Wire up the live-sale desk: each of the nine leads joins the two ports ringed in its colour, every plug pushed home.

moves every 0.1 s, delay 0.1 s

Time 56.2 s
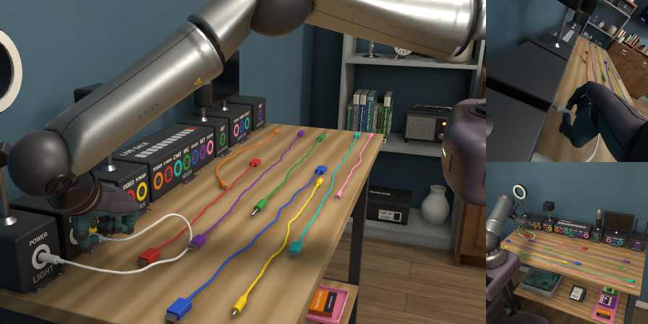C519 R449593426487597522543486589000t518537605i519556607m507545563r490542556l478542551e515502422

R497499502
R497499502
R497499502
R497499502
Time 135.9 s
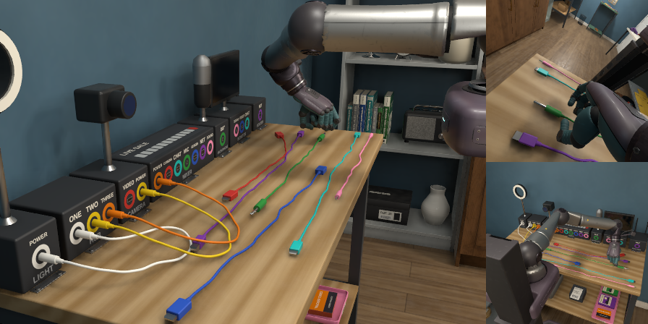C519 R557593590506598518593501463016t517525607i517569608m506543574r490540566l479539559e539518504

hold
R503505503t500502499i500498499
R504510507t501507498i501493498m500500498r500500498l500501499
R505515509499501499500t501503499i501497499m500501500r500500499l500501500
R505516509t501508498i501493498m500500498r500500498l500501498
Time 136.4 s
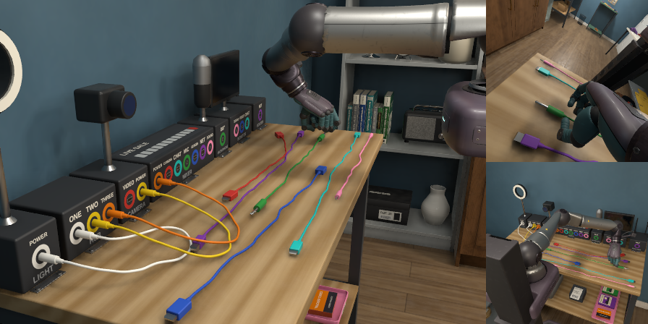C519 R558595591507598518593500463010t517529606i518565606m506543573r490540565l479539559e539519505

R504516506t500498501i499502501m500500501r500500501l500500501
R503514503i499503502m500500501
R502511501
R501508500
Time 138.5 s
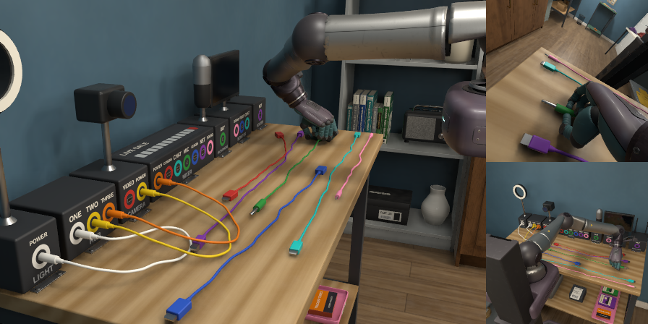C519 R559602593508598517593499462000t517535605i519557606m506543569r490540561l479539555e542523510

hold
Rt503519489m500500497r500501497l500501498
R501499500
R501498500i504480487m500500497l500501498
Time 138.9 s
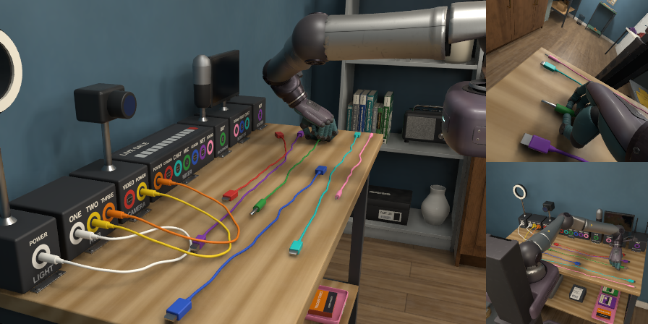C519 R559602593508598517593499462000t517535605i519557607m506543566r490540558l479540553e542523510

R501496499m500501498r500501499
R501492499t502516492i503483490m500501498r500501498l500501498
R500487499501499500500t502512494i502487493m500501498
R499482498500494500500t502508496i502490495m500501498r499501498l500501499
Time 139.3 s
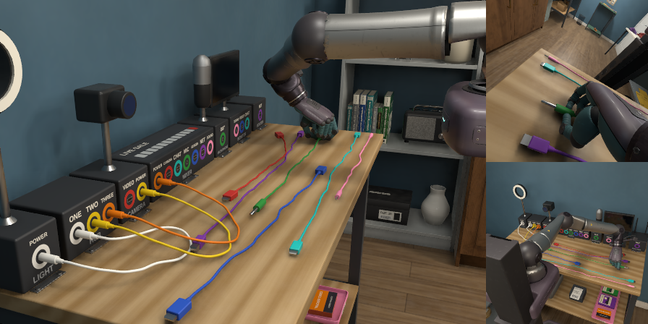C519 R559600593508598517593499462001t517535605i519557608m506544563r490542556l478541551e541523510

R496477494500487500500m500501499
R486475484500478500500r499502500
R475476473500470500500
R465481462500464500500e483484428
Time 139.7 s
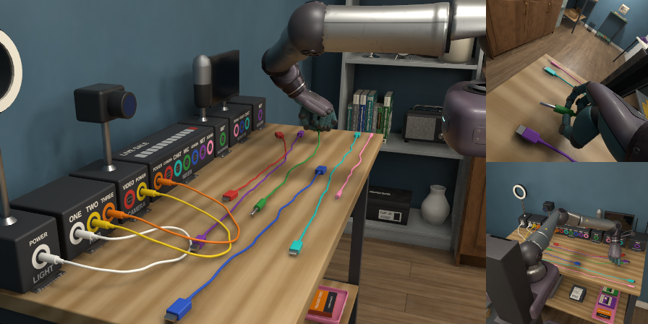C519 R556593590504598518598500478002t518535605i521557608m506545562r490543555l478542550e539518503

R460487455500460500500
R457493451501458500500
R457497450501457500500t502509496i500488493m500500501
R456499450500457500500t502512494i500486491
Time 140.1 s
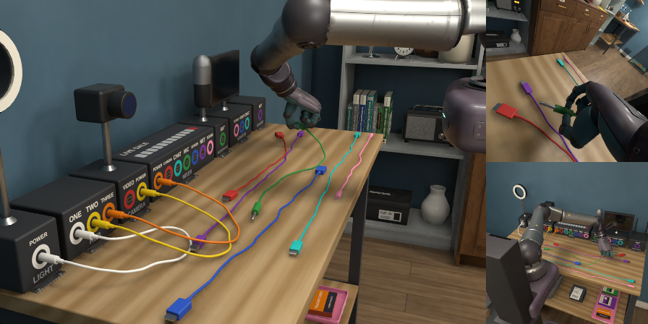C519 R542589576496598518597500524002t518535605i521557608m506545562r489544556l478542550e534512478

R455501452500457500500t503514493i501485490
R452505455500457500500t503516491i501483488
R451507461500458500500t503518490i502481487
R451509473500461500500t503515492i503485490
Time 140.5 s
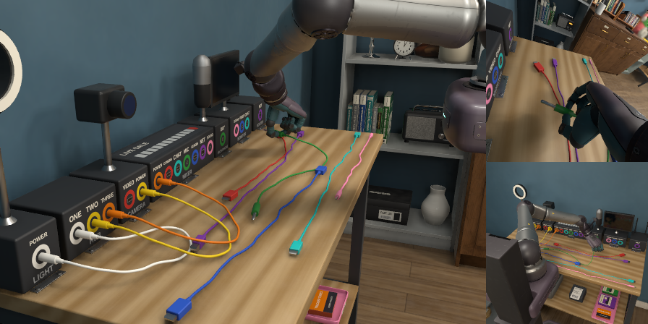C519 R526590560487598514573500568002t518535605i519557608m506545562r489544556l478542550e536506456

R455509486500466500500t502510496i501489494m500500499r500500499
R463507497500474500500t502511495i502489493
R472504503500481500500t502513494i503487492
R484502504500488501500t502516492i504485490m500500501
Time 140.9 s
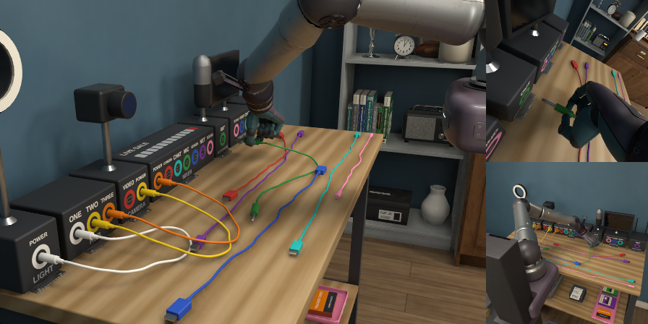C519 R512593554484598509546500589002t519534606i518557608m506545562r490543555l478542550e538501451

R492500503500494501500t501512494i502488492m501500500
Rt501509496i502491494
Ri500490494
Ri497490493m499500500
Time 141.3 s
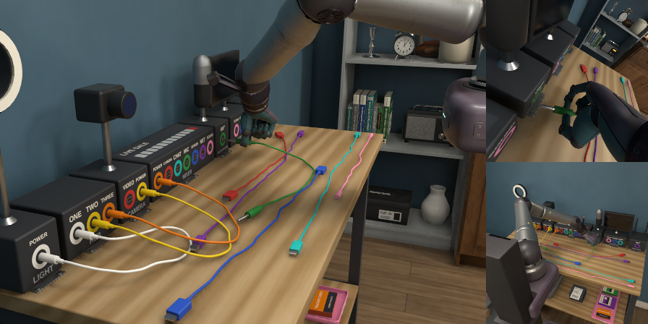C519 R507593555483598507536500593002t518535606i523557608m507545562r490543555l478542550e538500453

hold
Ri502491495r500500501
hold
R502500501
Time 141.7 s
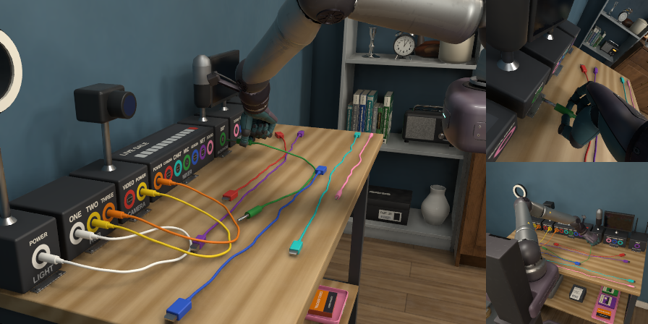C519 R507593555483598507536500593002t519534606i519557608m506545562r490543556l478542550e538500453

hold
hold
R501499503
R500499504499499499500
R498499505
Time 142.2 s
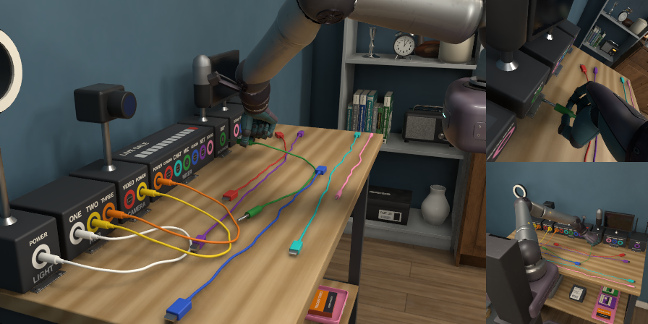C519 R508594556483598507536500593002t519534606i519557608m506545562r490543556l478542550e538500453

R497499504
R497499503500500499500
R496499502
R496499502
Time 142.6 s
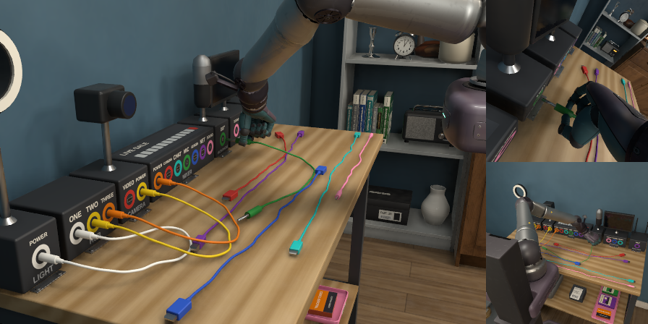C519 R507593557484599506536500593002t519534606i519557608m506545562r490543556l478542550e537500455

R496500502
R496500502
R497499502
R498499502
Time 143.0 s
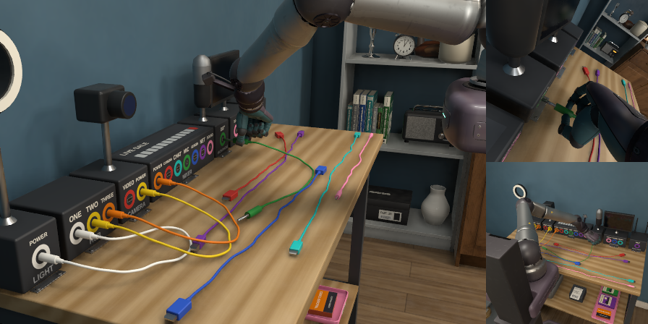C519 R505594557484599506536500593002t519534606i519557608m506545562r490543556l478542550e537501456

hold
hold
hold
R499500502t501510495i502489494m500500501
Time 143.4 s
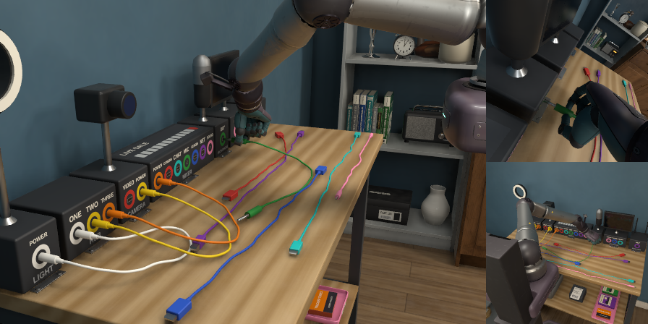C519 R504593558484599506536500593002t519534606i519557608m506545562r490543556l478542550e537502456

R496500503t501511494i502489493
R494499503
R493499503i501488493
R492499503
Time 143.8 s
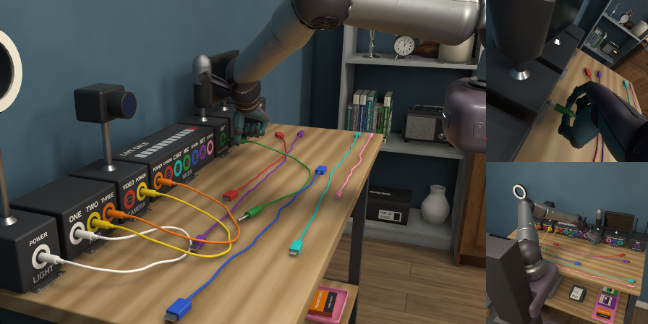C519 R503594558484599506536500593002t518534606i520557608m506545563r490543556l478542550e536502457

R491499504t502514493i502486491
R490499504t503516492i503484490
R489499503t504519490i504482488
R489498503t504521487i504480485
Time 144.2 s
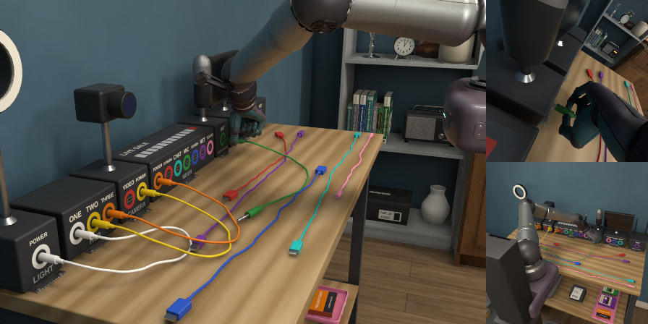C519 R501594559485599506536500593002t517534606i519557607m506545563r490543556l478542550e536504458

R487498503t505523485i505478483
R486498503t505524485
R484497504t504524484
R486498503t504523485
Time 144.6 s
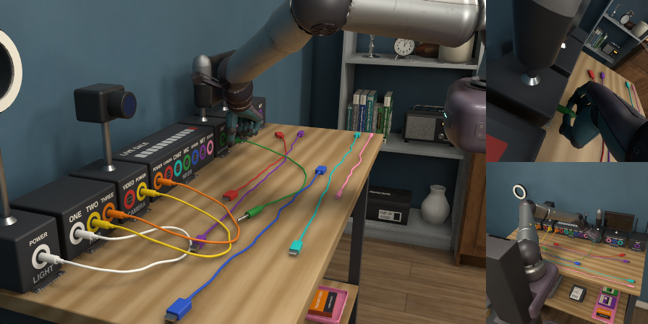C519 R498594560484599507536500593001t517535605i519557607m506545563r490543556l478542550e536505459

R487497502
hold
hold
R496498501
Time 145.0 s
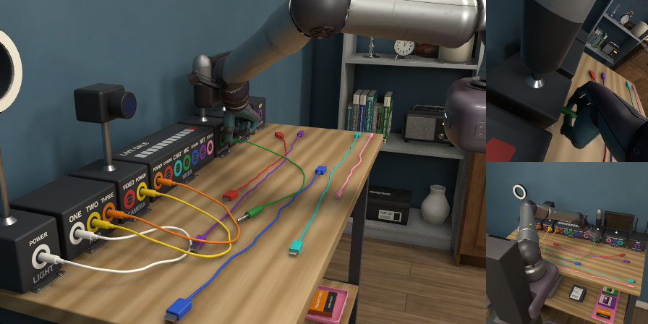C519 R497594560485599506537500593000t515536605i519557607m506545563r490543556l478542550e535506460

R503499500
R504499500
hold
hold
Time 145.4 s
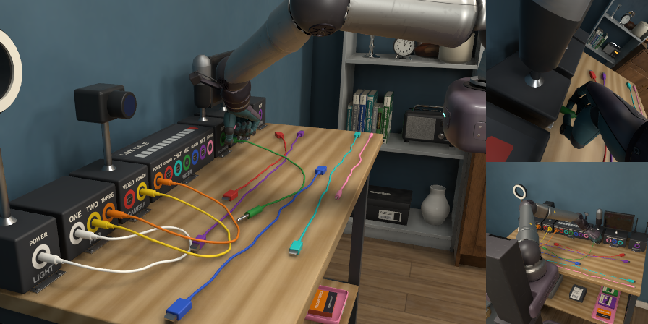C519 R498594560484599507536500593001t517536605i519557607m506545563r490543556l478542550e536505459

hold
Rt503518489i504482488
Rt501507497i502493497
R502499501t500499500i500501500
Rt500496501i499502500
Rt500495500i499504499
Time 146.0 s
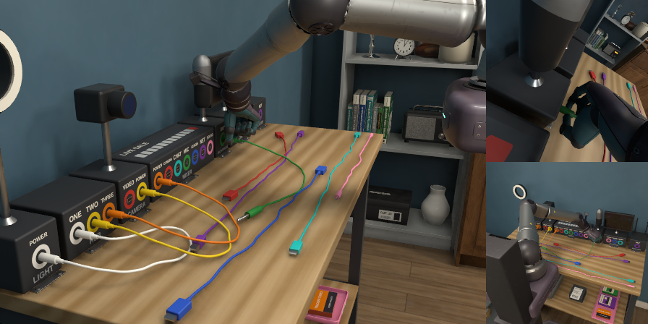C519 R498593560484599506536500593002t517535606i519559608m506545563r490543556l478542550e536504459

Rt500491501i499508499m500499505r500498503l501498503
Rt500492501m500498507r500499503l500499503
Rt500498500i499504500m500498507r500498506l501498506
R502498500m500500506r500499504l500499503
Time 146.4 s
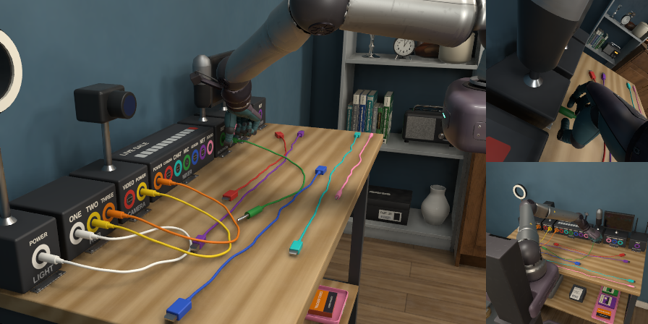C519 R498593560484599506536500593014t517526607i518566607m506544567r490542558l478540553e536504459

R507491497t501502500m500500504l501498503
R513481493m500500503r500500502l501499503
R522471482r500500502
R530466470r500500502
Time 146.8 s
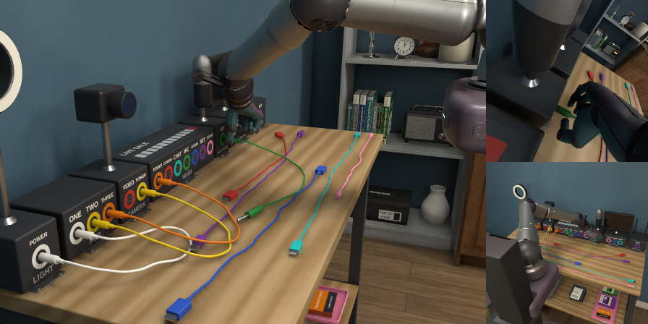C519 R499591559484599506536500593013t517527606i517567607m506543573r490541563l479538557e536502458

R533468461r500500502
R531473459l500501501
R521484471e516484470
R512492485r500499501e508494484
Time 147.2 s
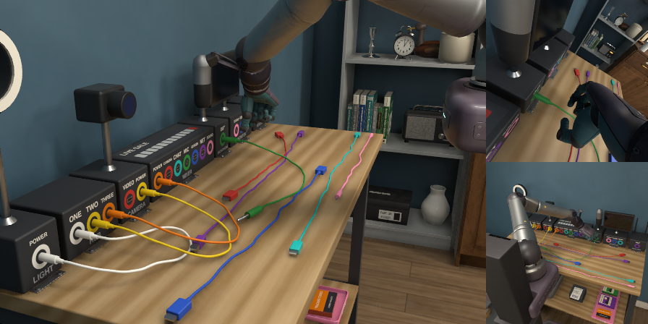C519 R509581548484598507536500593013t518527607i517567607m506543574r490541565l479539559e542490446

Re502500495
R502499500
hold
hold
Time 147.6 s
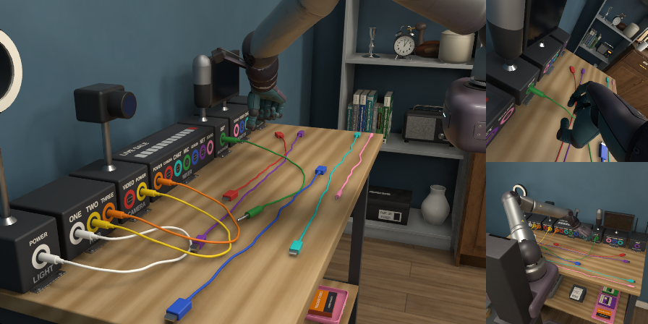C519 R512579544484599506536500593013t518527607i517567607m506543574r490540566l479539560e544488442

hold
hold
hold
R500499500
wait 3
Ri500500501
Rt500498504i499504506
Rt500488513i497515515
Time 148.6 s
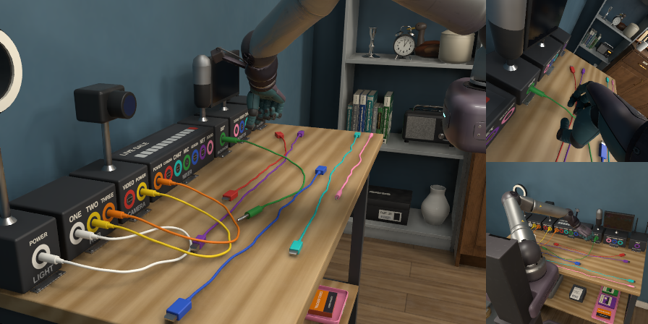C519 R511578544484599506536500593013t518527607i517567608m506543574r490540566l479539560e544488441

Rt499473517i497529516
Rt498466511i500532508
Rt498474503
hold
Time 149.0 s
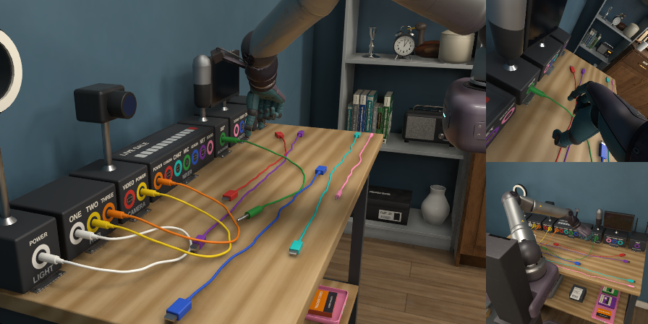C519 R511579544484599506536500593054t517501624i514597625m506543574r490540566l479539560e544488441

Rt499495499
Ri500501500
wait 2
R500501491500492501500t500506501i499497501
R498502481500484503500t500517502i499488502
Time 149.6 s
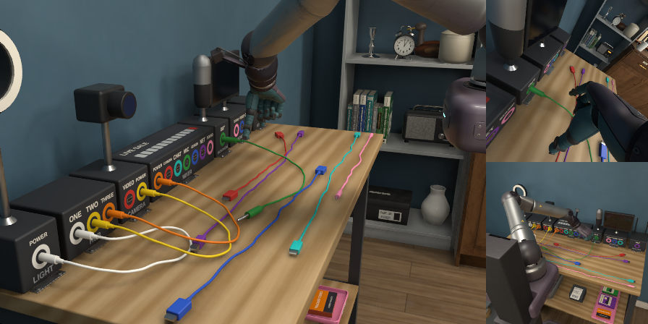C519 R511578544484599506536500593072t515488623i516606624m506543574r490540566l479539560e544488441

R495503468500474505500t500516501
R494504458500466506500t500512500i500487500
R493506452500460506500t500510500i500490500
R492506449500457506500t500514500i500490500
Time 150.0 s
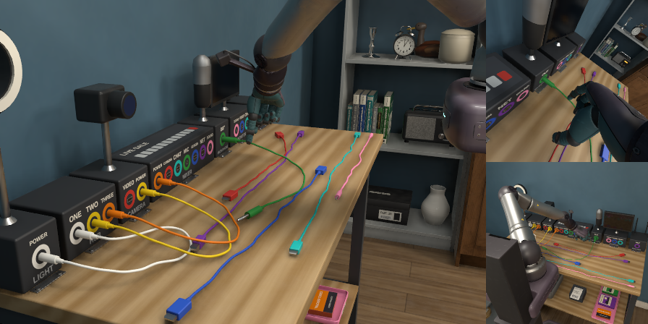C519 R510580535479598502511501599048t515505625i515592626m506543574r490540566l479539560e549477442

R490504447499456507500t500514500i500489500
R488502446498456508500t500511500i500490500
R486501445496455508500t500508500i500489500e519470584
R486501445495455508500t501503499i501494499
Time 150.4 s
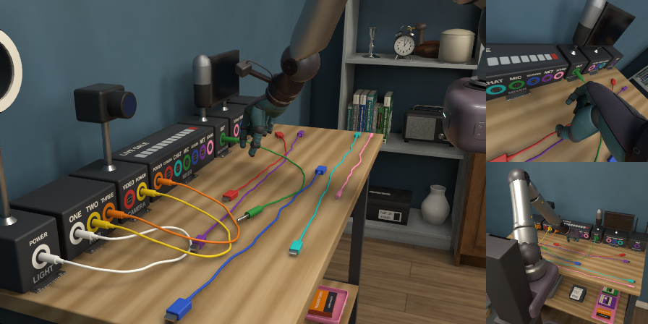C519 R507583520476597491469501595028t515518625i515580626m506543574r490540566l479539560e557456465

R487504448494457507500t502519495i503478495m500500498r500501498l500500498
R489507454494461506500t501505499i501492499m500501500r500500499l501500500
R493512467495467504500t501519494i502480494m500500498r500500498l500500498
R496516480496475503500t499491502i498509502m500500502r500500501l500500501
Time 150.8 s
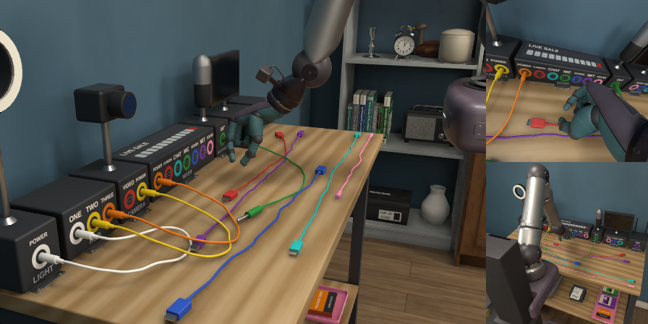C519 R502584499478594473423500564004t516533622i517561623m506543573r490540565l479539559e561453487

R499513492497485502500
R501509498
hold
R501501500499499500500
